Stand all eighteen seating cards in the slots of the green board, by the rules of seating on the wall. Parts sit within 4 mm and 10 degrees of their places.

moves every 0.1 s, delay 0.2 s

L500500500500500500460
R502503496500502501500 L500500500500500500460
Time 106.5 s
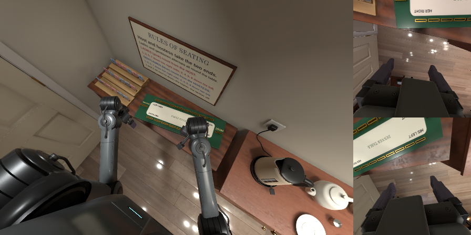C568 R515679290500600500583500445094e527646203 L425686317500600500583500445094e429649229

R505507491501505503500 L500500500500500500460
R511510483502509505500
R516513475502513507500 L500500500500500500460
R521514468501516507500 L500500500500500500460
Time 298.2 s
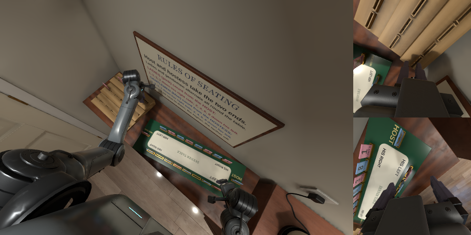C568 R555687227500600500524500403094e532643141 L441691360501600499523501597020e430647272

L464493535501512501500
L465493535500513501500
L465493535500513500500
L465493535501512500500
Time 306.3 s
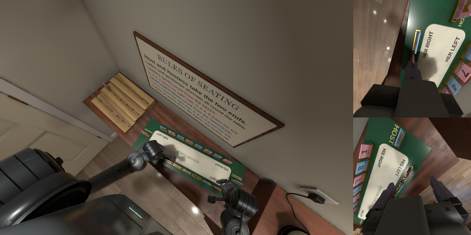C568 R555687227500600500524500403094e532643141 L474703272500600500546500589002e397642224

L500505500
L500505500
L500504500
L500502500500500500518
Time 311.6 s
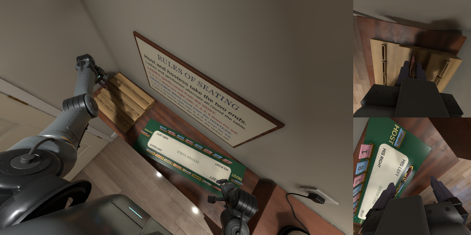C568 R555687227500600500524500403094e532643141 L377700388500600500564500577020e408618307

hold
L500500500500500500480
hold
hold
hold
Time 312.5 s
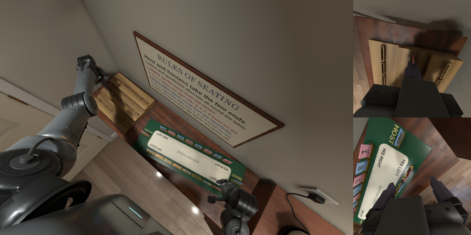C568 R555687227500600500524500403094e532643141 L377701388500600500564500577002e408618308

L500491500
L502482499
L510476491
L519474482
L529479471
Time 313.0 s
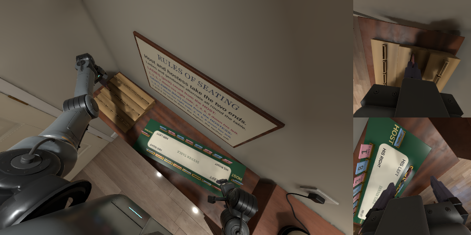C568 R555687227500600500524500403094e532643141 L378695388500600500564500577002e410624303

L536486464
L540492461
L540497461
L540499462
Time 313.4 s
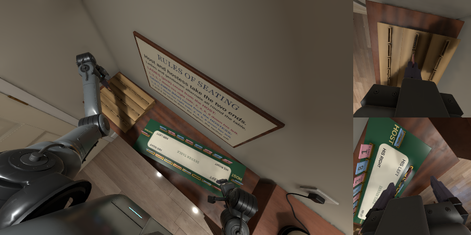C568 R555687227500600500524500403094e532643141 L391687375500600501564500577002e419640286

L540500462
L541502461e515515459
L541502461e514512459
L540502461
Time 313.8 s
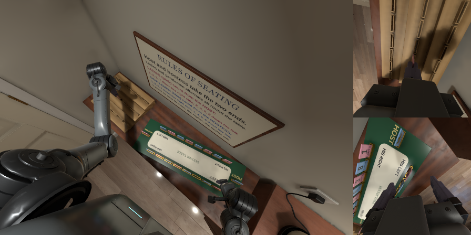C568 R555687227500600500524500403094e532643141 L409686358500600500564500577002e425648268

L540502462
L540501462
L540501462
L539502462
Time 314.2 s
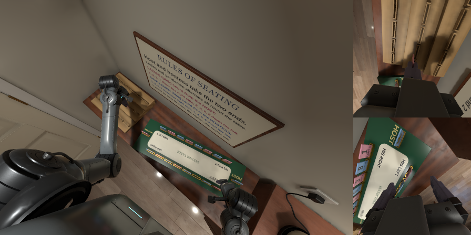C568 R555688227500600500524500403094e532644141 L427687341500600500564500577002e428651250

L539501462
L540501462
L539501462
L539501462
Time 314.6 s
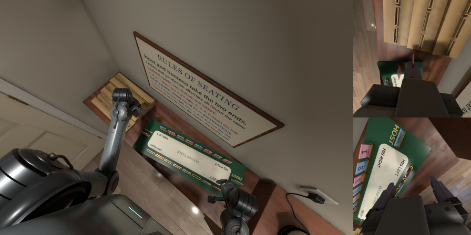C568 R555688227500600500524500403094e532644141 L444687324500600500564500577002e425651236

L539501463
L540501463
L539501463e486497495
L537501465e489498499
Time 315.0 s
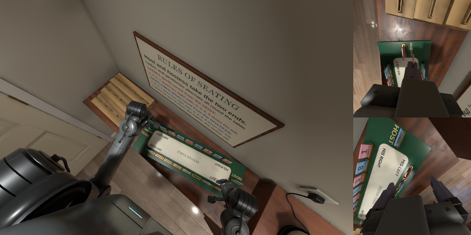C568 R555688227500600500524500403094e532643141 L462688307500600500564500577002e417649229

L534501468e491499504
L526501476
L517501485
L508501494
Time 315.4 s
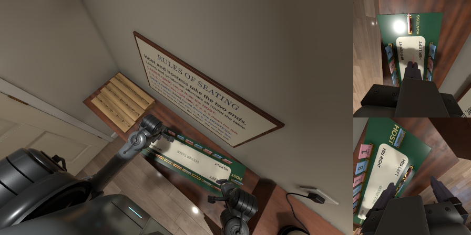C568 R555687227500600500524500403094e532644141 L477688292500600500564500577002e413648231

hold
hold
hold
hold
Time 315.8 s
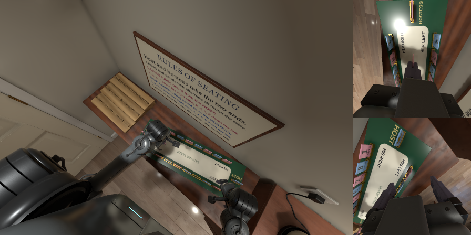C568 R555687227500600500524500403094e532643141 L480688289500600500564500577002e413648231

B497497495
B488488482
B478477466
L502501494 B472471456
B472472456
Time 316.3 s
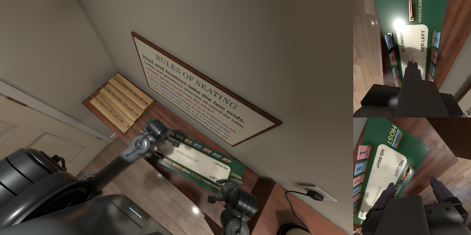C568 R556688223500600500521500402094e531644133 L483688287500600500566500575002e416649228

B479479468
B491491486
hold
hold
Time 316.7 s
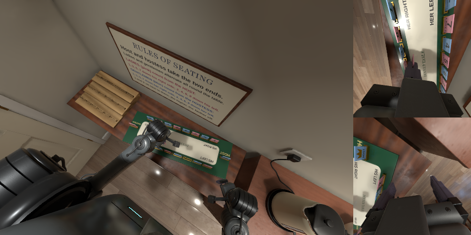C568 R555688222500600500522500402094e530644137 L482689286500600500565500576002e413649230

hold
hold
hold
hold
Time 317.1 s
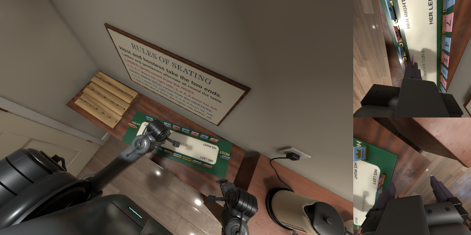C568 R550686228500600500524500403094e528642141 L475686289500600500563500577002e408647230

hold
hold
L506496496500498500500
L514492492500496500500
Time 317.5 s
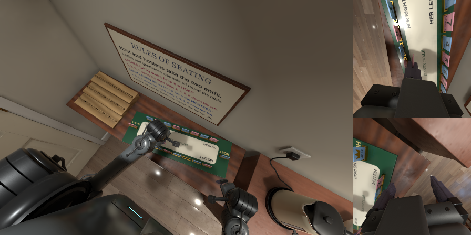C568 R550686228500600500524500403094e528642141 L475686289500600500563500577002e408647231

L526491485500492500500
L537492479500489500500
L543495475500487500500
L545497473500487499500
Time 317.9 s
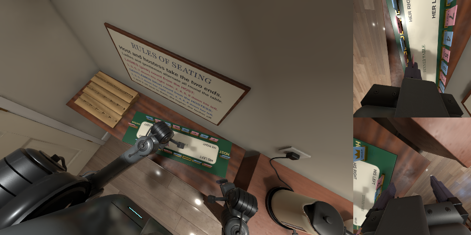C568 R554687224500600500524500403094e532643138 L488684282500600500557500582002e414649236

L544505473499487499500
L540515476499487500500
L530526483500491500500
L517533490500495499500
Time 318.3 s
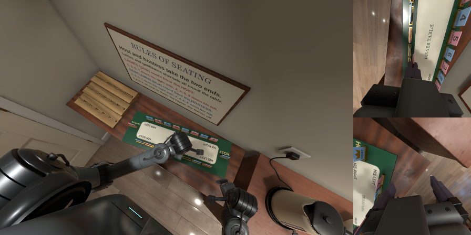C568 R554687224500600500524500403094e532643138 L507685270500600500539500592002e425651244

L507530495
L501521498
L500510500
hold
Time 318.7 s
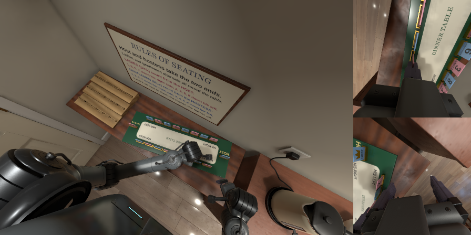C568 R554687224500600500524500403094e532643138 L514698266500600500533500595002e427651243

hold
L500500500
hold
L500500501
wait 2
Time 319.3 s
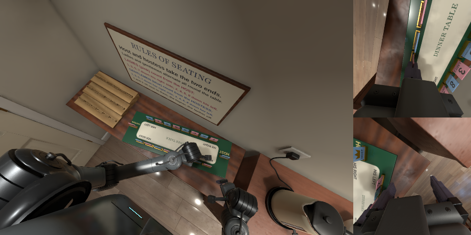C568 R554687224500600500524500403094e532643138 L514699266500600500533500594002e427651243

hold
L500501500
L500503500
L499505500
L499505500
L500506500
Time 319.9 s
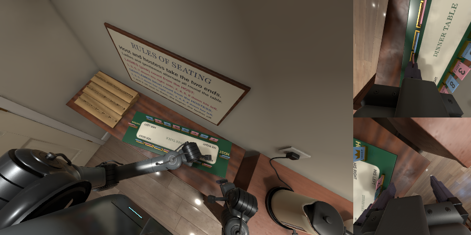C568 R554687224500600500524500403094e532643138 L514700267500600500533500594002e427651243

L500506500
L500505500
L500505500
L500505500
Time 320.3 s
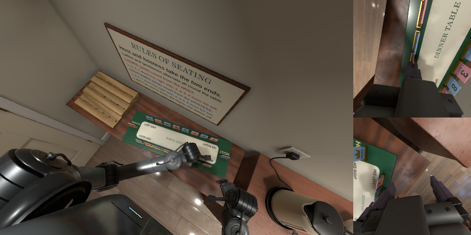C568 R554687224500600500524500403094e532643138 L514703266500600500533500594002e427651242

L500505500
L500504500
L500503500
L500501500500500500518
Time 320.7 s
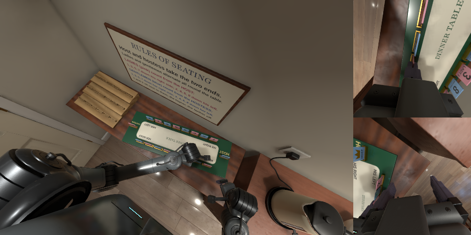C568 R554687224500600500524500403094e532643138 L514705266500600500533500594002e427651242

hold
hold
hold
hold
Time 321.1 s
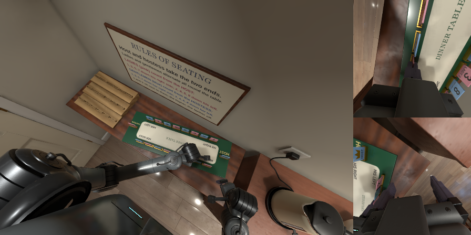C568 R554687224500600500524500403094e532643138 L514705266500600500533500594009e427651242

hold
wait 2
L500492500
L500483499
L497475497
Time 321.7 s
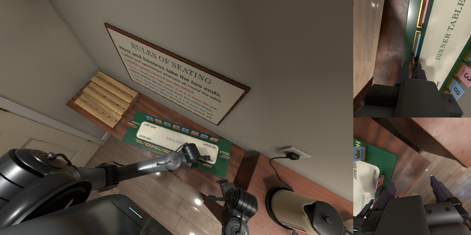C568 R554687224500600500524500403094e532643138 L514705266500600500533500594020e427651242

L492470492
L483471482e482499500
L474477472e473497498
L470484468e468495500
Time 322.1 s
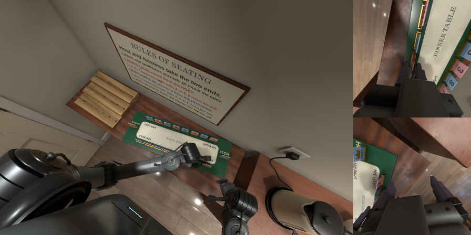C568 R554687224500600500524500403094e531643138 L512693264501600500533500594020e422651243

L472489470
L479493477
L487496485
L494498493
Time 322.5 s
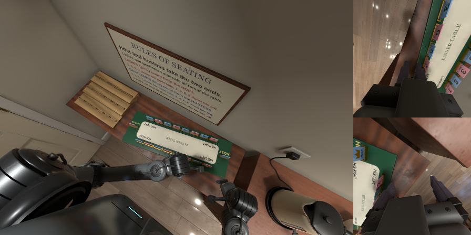C568 R554687224500600500524500403094e531643138 L500687251500600500533500594020e410648245

hold
hold
hold
hold
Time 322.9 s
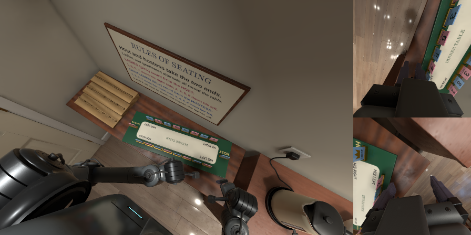C568 R554687224500600500524500403094e532643138 L497686248500600500533500594020e408648245

hold
hold
hold
hold
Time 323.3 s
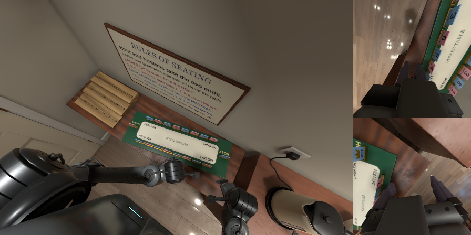C568 R554687224500600500524500403094e532643138 L497686248500600500533500594020e408648245

hold
hold
hold
hold
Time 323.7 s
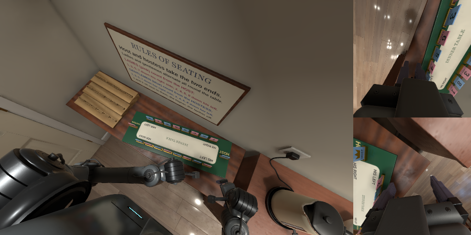C568 R554687224500600500524500403094e532643138 L497686248500600500533500594020e408648245

done
